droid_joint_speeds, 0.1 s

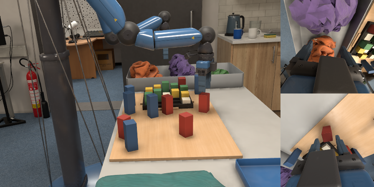R joints -2 28 64 0 -92 31, 600 -201 126, -1 0 -100, -50 -87 0, 55. L joints 10 6 107 0 -112 -10, 454 281 185, 0 0 -100, 0 -100 0, 94. Torso joints 815. Base. Camera 382 -1309 480, -6 95 -32, 100 4 -6

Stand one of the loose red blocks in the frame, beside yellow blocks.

[0.00, 0.01, -0.05, 0.00, 0.04, 0.00, 0.42, -0.01, 0.01, -0.01, -0.01, 0.00, 0.01, 0.00, 0.000, 0.000, 0.000, 0.00]
